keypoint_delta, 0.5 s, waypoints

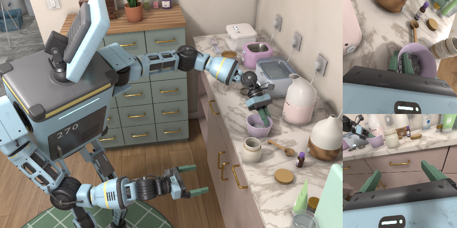R 49 932 810, 94 14 32, 32 0 -95, 110. L 373 893 1083, 31 62 -72, -82 -20 -54, 11. Camera 1792, -4 60 80, 100 6 0

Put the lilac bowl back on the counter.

R500500500501500500501500500 L501500500476494486520506514
